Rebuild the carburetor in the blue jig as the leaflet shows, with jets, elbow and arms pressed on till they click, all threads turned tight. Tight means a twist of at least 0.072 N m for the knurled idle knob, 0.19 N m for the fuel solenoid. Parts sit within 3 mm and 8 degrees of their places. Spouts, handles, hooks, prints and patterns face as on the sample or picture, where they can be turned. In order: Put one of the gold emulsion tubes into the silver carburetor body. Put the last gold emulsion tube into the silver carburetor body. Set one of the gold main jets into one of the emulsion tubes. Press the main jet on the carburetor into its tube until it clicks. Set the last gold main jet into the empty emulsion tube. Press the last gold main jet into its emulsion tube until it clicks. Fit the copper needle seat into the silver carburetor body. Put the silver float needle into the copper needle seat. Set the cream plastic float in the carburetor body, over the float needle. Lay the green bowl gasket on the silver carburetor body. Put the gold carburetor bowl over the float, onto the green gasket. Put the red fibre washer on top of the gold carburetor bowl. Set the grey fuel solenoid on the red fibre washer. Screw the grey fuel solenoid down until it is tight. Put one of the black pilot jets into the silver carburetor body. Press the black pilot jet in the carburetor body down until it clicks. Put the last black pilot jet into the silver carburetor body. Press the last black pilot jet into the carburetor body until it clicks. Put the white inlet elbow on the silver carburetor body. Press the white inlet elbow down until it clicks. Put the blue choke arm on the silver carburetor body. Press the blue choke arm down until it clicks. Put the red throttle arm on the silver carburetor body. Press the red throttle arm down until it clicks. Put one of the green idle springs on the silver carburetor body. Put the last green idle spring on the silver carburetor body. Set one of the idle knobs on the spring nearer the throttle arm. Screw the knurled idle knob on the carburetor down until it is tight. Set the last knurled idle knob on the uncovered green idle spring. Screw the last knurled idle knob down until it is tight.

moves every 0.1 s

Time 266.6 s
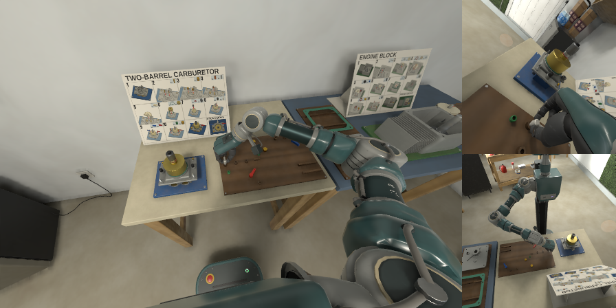C552 R494627340499600504402500482001t515535625i516559626m507544566r491541559l479540553e588578306 E490552

R483475499m500501498r499501499l500501499
R468473499
R456475500
R448477500e459493524
R446479500500500501500e457491522
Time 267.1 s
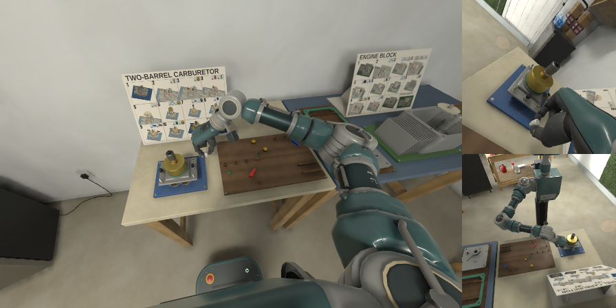C552 R474614341499600504402500482002t515535625i516559626m507545565r490541558l479541552e575575315 E490552

R446480500501500501500
R447481499
R453490499
R463505500501500501500
R477515500
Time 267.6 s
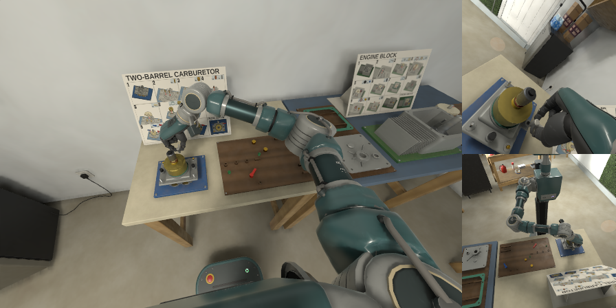C552 R450610341498600504402499481002t515535625i516559626m507545565r490541558l479541552e553572323 E490552

R490516499
R497512498
R499507499
hold
hold
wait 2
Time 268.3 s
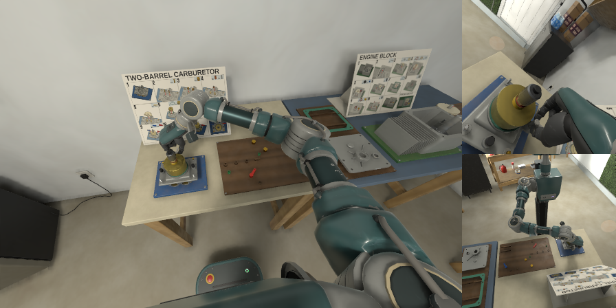C552 R449615341498600505402499482002t515535625i516559626m507545565r490541558l479541552e550575322 E490552

R499501500500498500500
R498502501499496501500
R498503501499496501500
R498503500
R498502499
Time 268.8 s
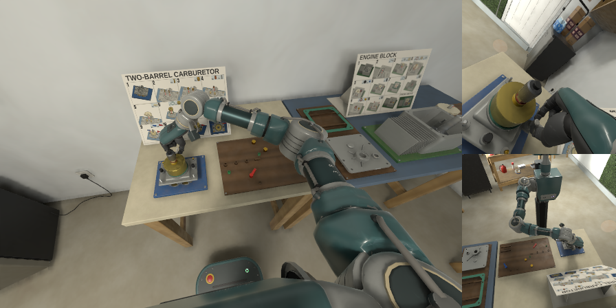C552 R448616342496600503403497477002t515535625i516559626m507545565r490541558l479541552e549576322 E490552

R498502499
R499502499
hold
R499501499
R499502499
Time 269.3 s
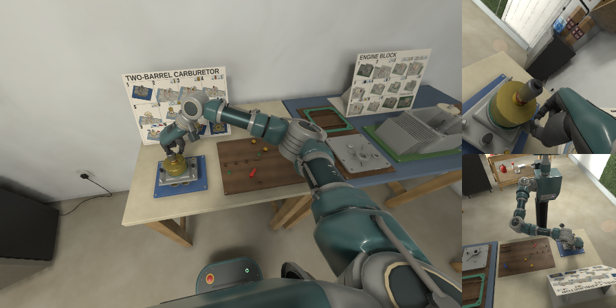C552 R448617342496600504403497477002t515535625i516559626m507545565r490541558l479541552e549577322 E490552

R500503498
R500503498
R499502499
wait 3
R500500499t500504499i500496499
Rt500501500i500499500
